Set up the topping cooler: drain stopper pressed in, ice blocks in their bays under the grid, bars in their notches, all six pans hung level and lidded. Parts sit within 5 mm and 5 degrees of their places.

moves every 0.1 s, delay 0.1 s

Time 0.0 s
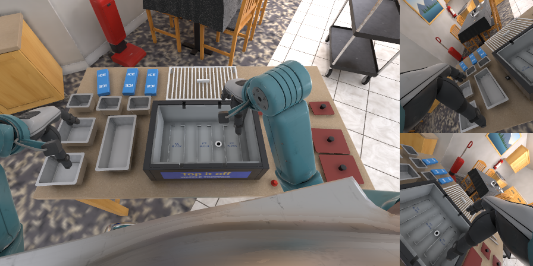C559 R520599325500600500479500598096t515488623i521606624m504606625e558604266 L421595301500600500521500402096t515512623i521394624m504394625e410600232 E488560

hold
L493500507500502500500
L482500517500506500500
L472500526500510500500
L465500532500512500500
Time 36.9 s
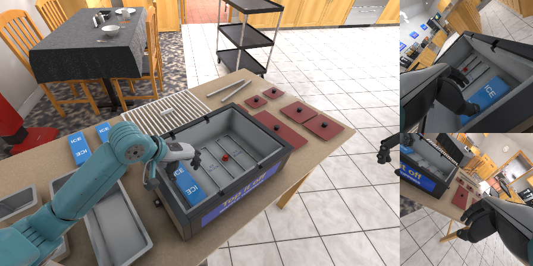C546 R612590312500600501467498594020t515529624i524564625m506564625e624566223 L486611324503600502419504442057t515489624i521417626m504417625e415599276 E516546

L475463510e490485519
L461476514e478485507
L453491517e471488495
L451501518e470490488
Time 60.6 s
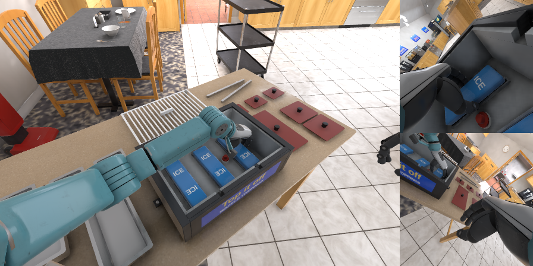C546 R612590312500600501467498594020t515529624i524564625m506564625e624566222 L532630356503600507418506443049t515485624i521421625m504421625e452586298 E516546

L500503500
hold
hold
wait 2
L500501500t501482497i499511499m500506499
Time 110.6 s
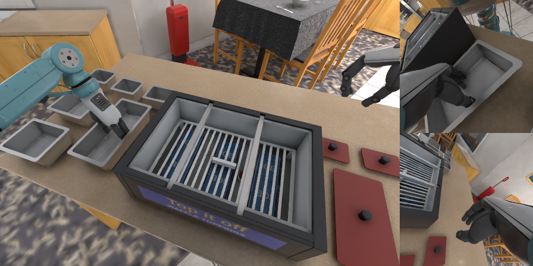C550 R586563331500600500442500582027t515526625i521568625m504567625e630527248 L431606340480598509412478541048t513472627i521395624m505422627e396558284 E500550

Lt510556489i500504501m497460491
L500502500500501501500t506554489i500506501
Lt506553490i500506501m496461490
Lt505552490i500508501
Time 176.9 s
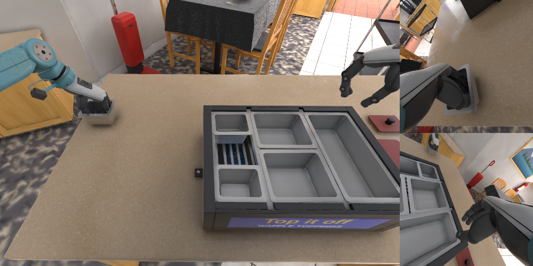C550 R586564332500600500442500582027t515526625i521568625m504567625e630526248 L413607359480597491411477460017t515468623i522435626m504438624e395544287 E500550

Lt501504501i499501499
Lt501506502i500501500m500495501
L500498500
L501486500t501507501m500495501
L503471499t501507501e493483497
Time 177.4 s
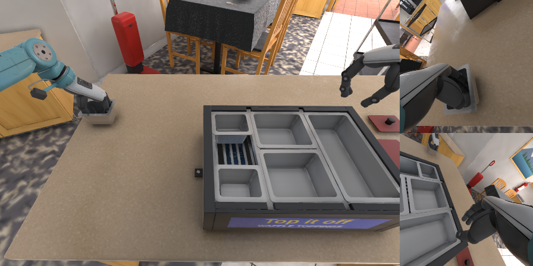C550 R586564332500600500442500582027t515526625i521568625m504567625e630526248 L413606358479597490411477460017t515468624i521436626m504437625e394543287 E500550

L508463496t501508501m499495501e491479496
L515463492m499495501e491481495
L525467487t500509502e490484492
L533474483m500494501e491487492
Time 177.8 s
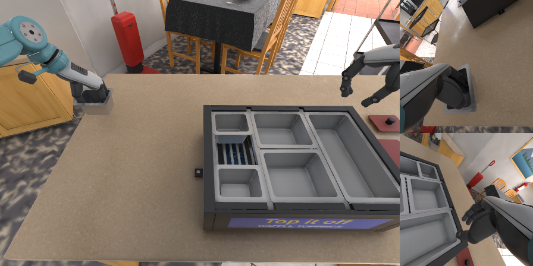C550 R586564331500600500442500582027t515526625i521568625m504567625e630526248 L418591356479597491411477460017t515468624i521436626m504436625e390535284 E500550

L540481479t500510502e493490494
L545487477t500510501e497492498
L547489476e500493500
L547489477t501511501e503492502
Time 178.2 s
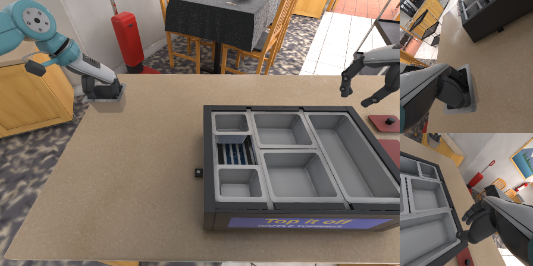C550 R586564331500600500442500582027t515526625i521568625m504567625e630526248 L433584348479597491411477460018t515469625i521436626m504436625e388532283 E500550

L546489476500501499500t501511501
L546489476t501512501m499493501
L547488477
L547488477t501513501
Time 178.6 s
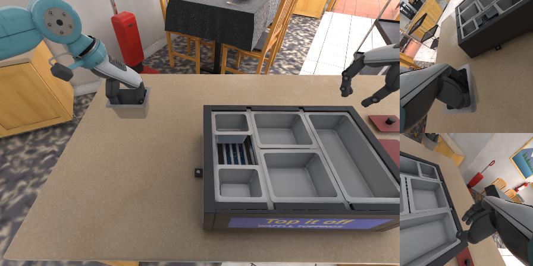C550 R586564331500600500442500582027t515526625i521568625m504567625e630526248 L456579337479597491411477461018t515469624i521436626m504436625e392527286 E500550

L547489477e519489512
L546490476t501514501e522485512
L546489476e525487513
L547489476t501515501m500492500e527490513
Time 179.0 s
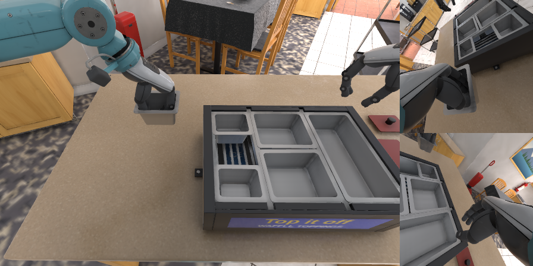C550 R586564331500600500442500582027t515526625i521568625m504567625e630526248 L476575327479597491411477461018t515469624i521436626m504437625e402522291 E500550

L547489477500501500500e531489513
L546488477m499491501e533486511
L546489476t501516502m499489502
L546490476t501517502
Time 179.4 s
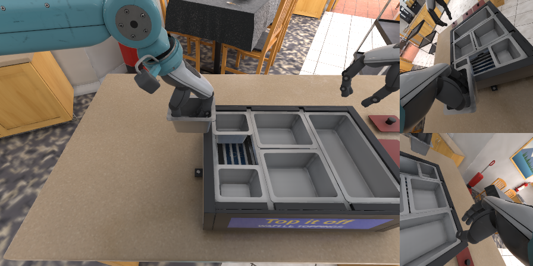C550 R586564331500600500442500582027t515526625i521568625m504567625e630526248 L496570316479597491411477461017t515468623i521436626m504438624e416517296 E500550

L544495478m499488502
L539502481t501517502
L525512487t501518502m499488502
L511520494m499487502e510507503
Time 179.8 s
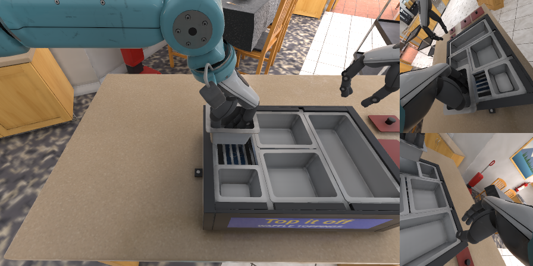C550 R586564331500600500442500582027t515526625i521568625m504567625e630526248 L514569308479597491411477461018t515469624i521436626m504437625e430516299 E500550

L503515498t501518502e501504501
L501506499t501519502
Lm499487502
hold
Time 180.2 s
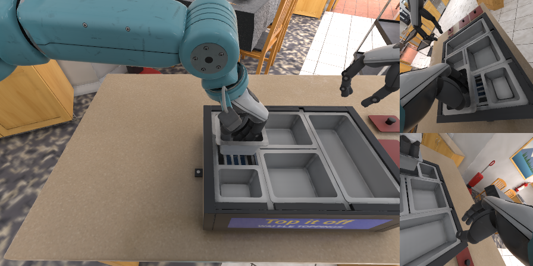C550 R586564332500600500442500582027t515526625i521568625m504567625e630526248 L515575307479597491411477461018t515470624i521436626m504437625e431517299 E500550

Lm500486501
hold
Lt502518501
Lt502519501
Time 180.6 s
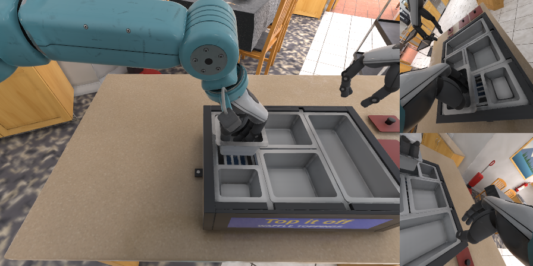C550 R586564332500600500442500582027t515526625i521568625m504567625e630526248 L515575307479597491411477461018t515469624i521436626m505437625e431517299 E500550

L500501501m499485502
L499507500499501499500
L499514500
L499520500
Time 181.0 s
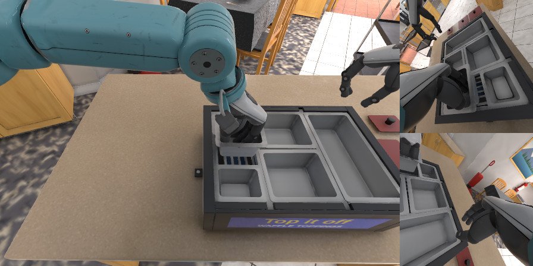C550 R586564332500600500442500582027t515526625i521568625m504567625e630526248 L515578307480597491410478462018t515468624i521436626m504436625e431520300 E500550

L500524500m498486501
L500524500
L500520500
L500514500t502521502
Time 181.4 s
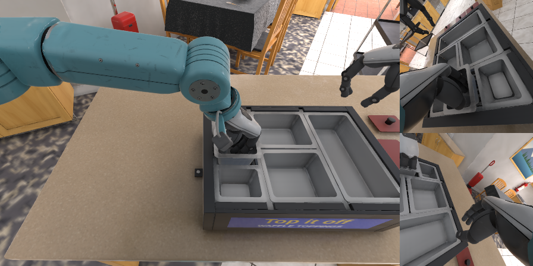C550 R586564332500600500442500582027t515526625i521568625m504567625e630526248 L515588307480597491410478462017t515468623i521436626m504436625e431525300 E500550

L500509500
L501506500m499485502
L500505500
L500503500
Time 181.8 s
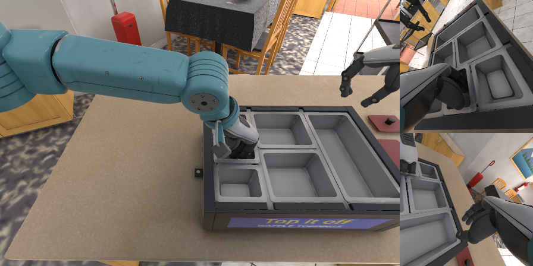C550 R586564332500600500442500582027t515526625i521568625m504567625e630526248 L515591307480597491410478462018t515468624i521436626m504436625e431527301 E500550

hold
L500500500t503521502
hold
Lm500486501
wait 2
Rt500497500i500503500m500504500 Lt500501502i500506500m500501501
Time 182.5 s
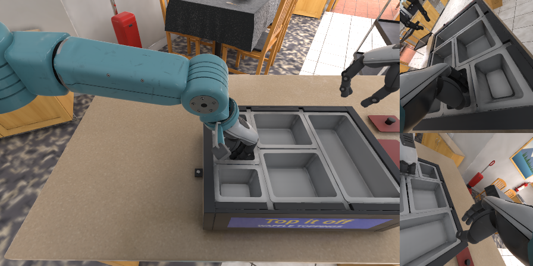C550 R586564332500600500442500582027t515526625i521568625m504567625e630526248 L515591307480597491410478462018t516468624i521436626m504436625e431527301 E500550

L500499500t500498501m500504500
Lt500495501i500506500m500505500
L500499500t500492499i500506499m500507499
L500498500i500506500m500506500
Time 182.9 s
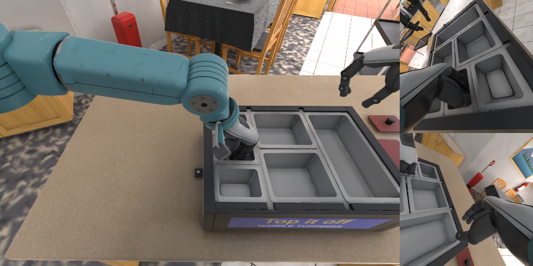C550 R586564332500600500442500582032t514523625i521570625m504571625e630526248 L515591307480597491410478462011t515466625i521442626m504439626e431527301 E500550

L500495500t500494500i500506500m500506500
L500485500t500496500i500505500m500505500e499489499
L500473500t500496500m500505500e499483498
L500461500t501484494i498512495m500506497e499479497
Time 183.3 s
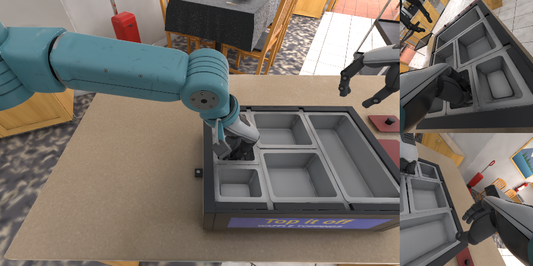C550 R586564331500600500442500582033t514523625i521570625m504571625e630526248 L515588307480598491410478462000t515460625i522448626m504446626e431525300 E500550

L500454500t504470485i497521490m500510495e498475495
L500459500t505466480i497524487m500511493
L500469499t504475487i499518491m500507496
L500484499t503485492i499512494m501503498
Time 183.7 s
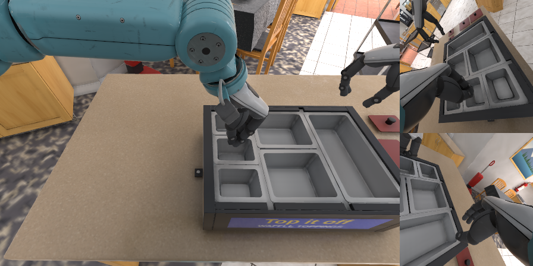C550 R586564332500600500442500582033t514523625i521571625m504571625e630526248 L515569307480598491410478462000t513453622i522450625m502452623e430514299 E500550

L500494501t503494497i500507497m502500500
Lt501502500i500502500m501498502
Lt500504501i498499501m500498502
Lt500503500m500498501 B500499500
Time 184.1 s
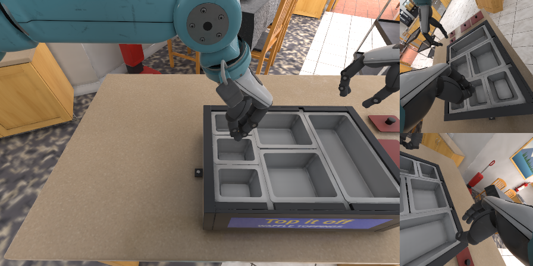C550 R586564331500600500442500582033t514523625i521571625m504571625e630526248 L515566307480598491410478462000t514455622i523449626m504450625e430514298 E500550

B499494502
B496484505
B493472509
Lt501499500m500501500 B491462512
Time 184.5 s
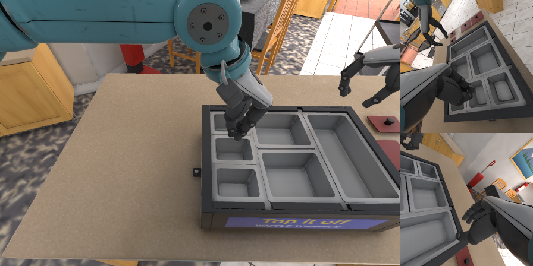C550 R586564331500600500442500582033t514523625i521571625m504571625e631526248 L515566307480598491410478462000t513458622i522450626m504448625e431514298 E500550

B489453514
B488446516
B487441518
B486438519
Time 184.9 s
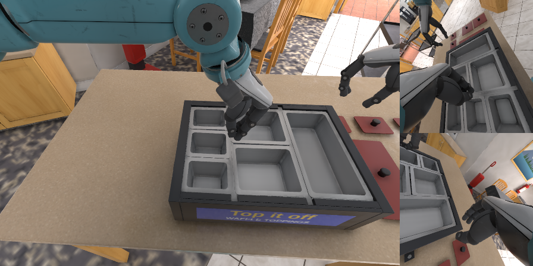C550 R586564331500600500442500582033t514523625i521571625m504571625e630526248 L515566307480598491410478462000t513458622i522450626m504449625e431514298 E500550

Li500501499 B486438520
B486439519
B487442518
B488447517
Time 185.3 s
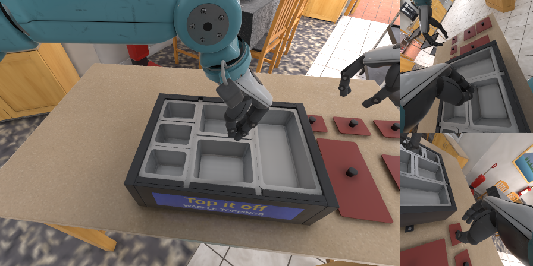C550 R586564331500600500442500582033t514523625i521571625m504571625e633526249 L515566307480598491410478462000t513458622i522450625m504449625e433514297 E500550

B490455514
Lt501498500 B492464511
B494473508
B496484505
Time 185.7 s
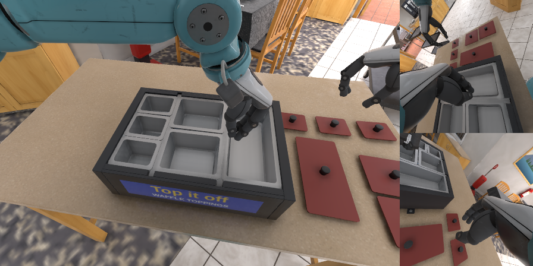C550 R585564332500600500442500582033t514523625i521571625m504571625e630526249 L515566307480597491410478462000t513457622i522449625m504449625e430514298 E500550

Li499502500
hold
hold
hold
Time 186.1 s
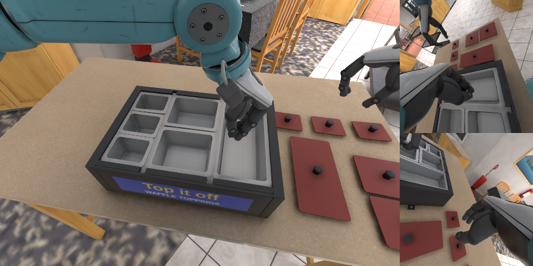C550 R586564331500600500442500582033t514523625i521571625m504571625e630526248 L515566307480598491410478462000t513457623i522449626m504448625e431514298 E500550

hold
hold
hold
R495508488500496500500 L485500504501498499500
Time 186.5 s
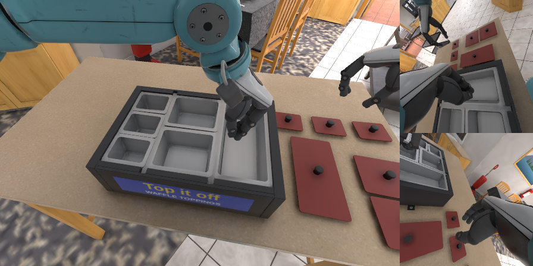C550 R586564331500600500442500582033t514523625i521571625m504571625e630526248 L515566307480598491410478462000t513457623i522449626m504448625e430514298 E500550

R490517475500493500500 L468499507501495499500
R487524467500490500500 L455498510502493498500
R486529465500488500500 L450498512502492498500
R487536468499488500500 L448499512502492498500e450503482
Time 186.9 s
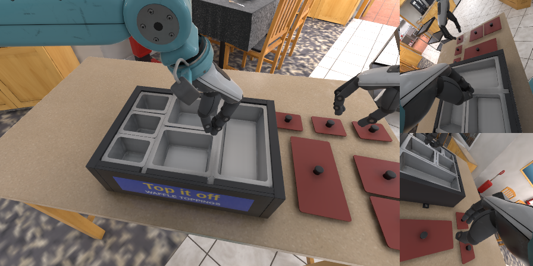C550 R581573319500600501432500573033t514523625i521571625m504571625e633531240 L498566311484598492413482453000t513457623i522449626m504448625e413515295 E500550

R489542473499491500500 L447499512502492498500e452503478
R492546480500495501500 L447499512502492498500e453507475
R495546487 L447499512502492498500e456508472
R498540493 L447499513501492498500e461509471
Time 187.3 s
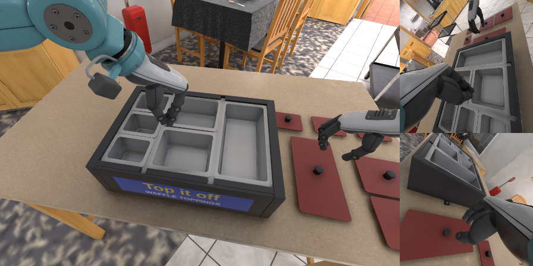C550 R577590310500600500426500567033t514523625i521571625m504571625e633534235 L478565315488599493418486444000t513457623i522449626m504448625e397517287 E500550

R499530498 L447499513501492498500e464509469
R500517500 L447499512502492498500
L448498512503492498500
L448499512502492498500
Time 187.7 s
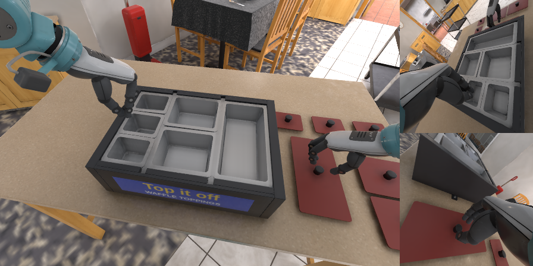C550 R577601309500600500426500567033t514523625i521571625m504571625e633535236 L456565321492600495425491434000t513457623i522449626m504448625e380521273 E500550

R500500500 L447499512502492498500
L447499512502492498500
L448499512502492498500
L448498512502492498500e489504476
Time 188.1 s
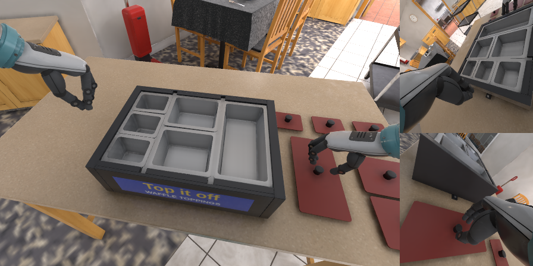C550 R577601309500600500426499567033t514523625i521571625m504571625e633535236 L430564327497600497434496425000t513457623i522449626m504448625e369527256 E500550

L449499512502492499500e491502478
L458499510502493499500
L469500507501495499500
L483500504
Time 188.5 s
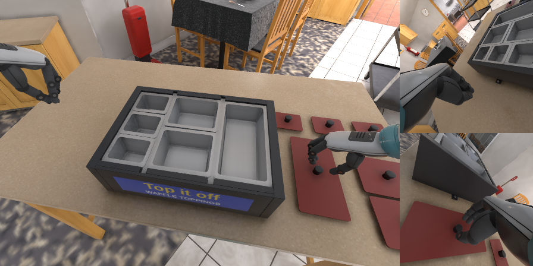C550 R577601309500600500426500567033t514523625i521571625m504571625e633535236 L414564331500600500442500419000t513457623i522449626m504448625e367528250 E500550

L494500501500499500500
Lt501499499
hold
hold
hold
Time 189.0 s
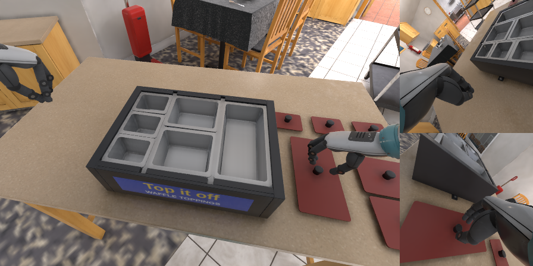C550 R577601309500600500426500567033t514523625i521571625m504571625e633535236 L411564331500600500443500418000t513458623i522450626m504448625e366529249 E500550

R500505500t501505500i500498500m500497500
R500510500t501507500i500496500m500495500
R500514500 Lt501498500
R500515500t500506500i500496500m500495500
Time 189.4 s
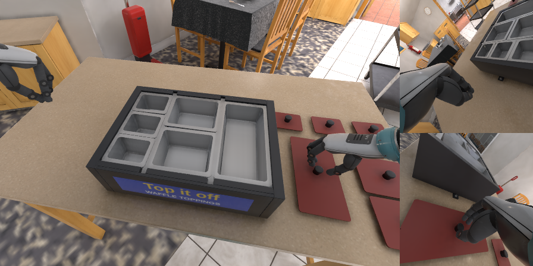C550 R577604309500600500426500567025t515528625i521568625m504568625e633536237 L411564331500600500443500418000t513458622i522450626m504449625e366529249 E500550

R500510500t500505500i500496500m500495500
R500504500t500505500i500496500m500495500
Rt500500499i500496500m500495500
Ri501500500m500495500
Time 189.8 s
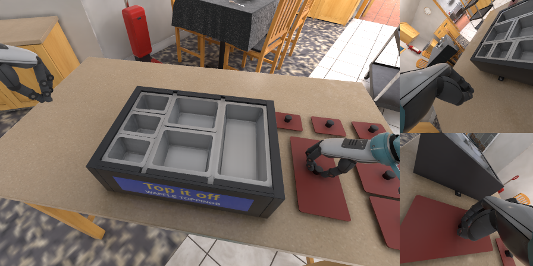C550 R577607309500600500426500567016t515532625i521564625m505562625e633536238 L411564331500600500443500418000t513458623i522450626m504448625e366529249 E500550

Rt500502499m499500500
Rt500509498i500497499m500500499
Rt501515496i499493498m500498498
Rt501513497
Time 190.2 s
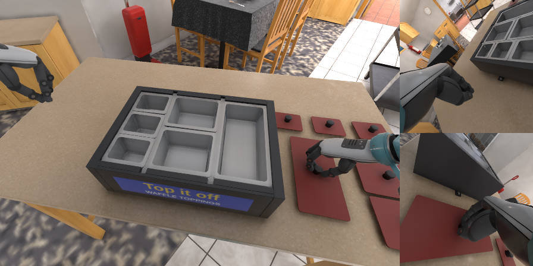C550 R577607309500600500426500567013t515534624i521563625m504561625e633536238 L411564331500600500443500418000t513458623i522450626m504448625e366529249 E500550

R500497500t501510497i500492498m500496498
R500485500i500492498
R499470501
R496461501t501510497m500496499
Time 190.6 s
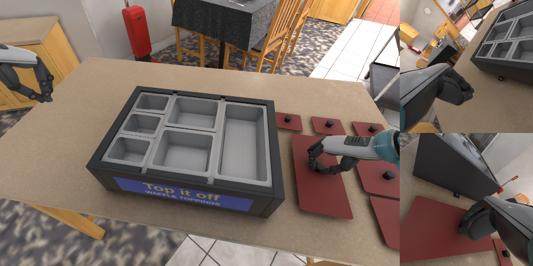C550 R577601310500600500426500567012t515535624i522563625m504561625e633535236 L411564331500600500443500418000t513458623i522450626m504448625e366529249 E500550

R493458501t501512496i499491497
R489459502t501513496i499490497m500495499
R483460503t501514496
R475463504499499500500m501496498
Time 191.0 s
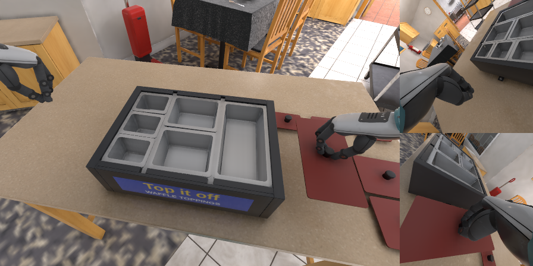C550 R572584310500600500426500567011t515535624i521562625m504560625e633533238 L411564331500600500443500418000t513458623i522450626m504448625e366529249 E500550

R468466505
R461471507500499500500e491483534
R455475508500499500500e486478540
R452480509500499500500
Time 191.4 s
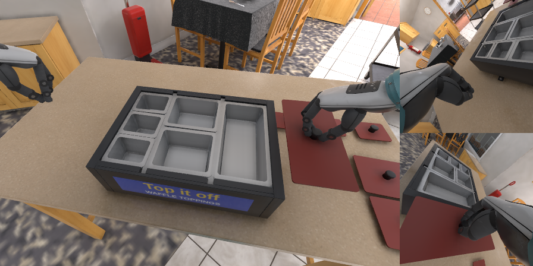C550 R556570313500600500425500566011t515536624i521563625m504560625e629526251 L411564331500600500443500418000t513458623i522450626m504448625e366529249 E500550

R450484509500499500500
R449486509
R450490508501499501500
R456502507
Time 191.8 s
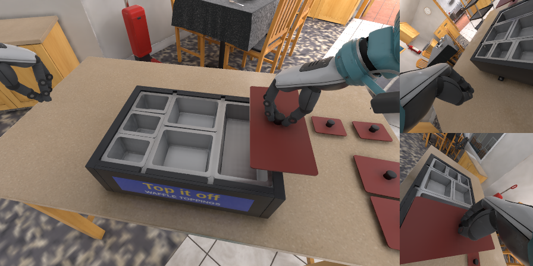C550 R534564317501600500424501565011t515536624i521563625m504560625e618518269 L411563331500600500443500418000t513458623i522450626m504448625e366529249 E500550

R465516506500499500500e475496528
R480524503500499500500e485503517
R492525501e495510508
R499517500e501508502 L500500500
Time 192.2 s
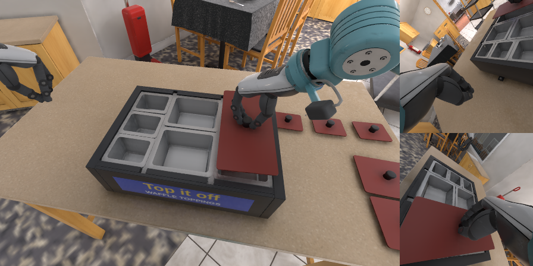C550 R524573319501600500423501564011t515536624i521563625m504560625e611519278 L411564331500600500443500418000t513458623i522450626m504448625e366529249 E500550

hold
hold
hold
hold
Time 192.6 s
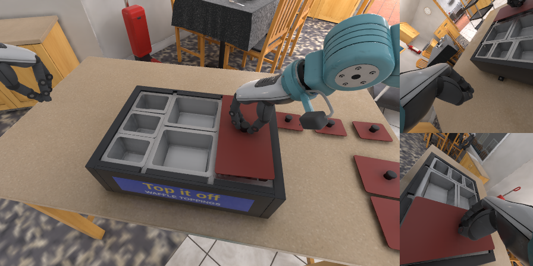C550 R524574318500600500423500564011t515536624i521563625m504560625e611519278 L411563331500600500443500418000t513458623i522450626m504448625e366529249 E500550

hold
R501502499500501501500 L500500500
R502504499499501502500
R502505499499501503500 Li500501499
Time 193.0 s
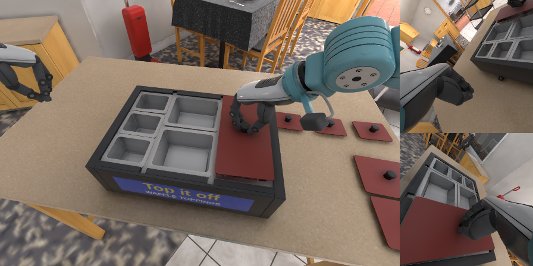C550 R524575318499600499424499564011t515536624i521563625m504560625e612520278 L411563331500600500443500418000t513458623i522450626m504448625e366529249 E500550

R501505499499502502500
R501505499500501501500 Lt501499499
R501505499500500501500
R500506499 Li501499500
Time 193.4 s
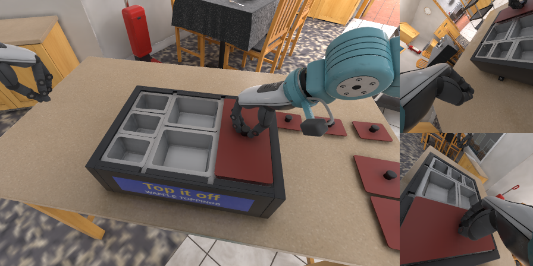C550 R525578318496600499424498565011t515536624i521563625m504560625e613522277 L411563331500600500443500418000t513459623i522452625m504449625e366529249 E500550

R500505500
R500503500
hold
R500501500
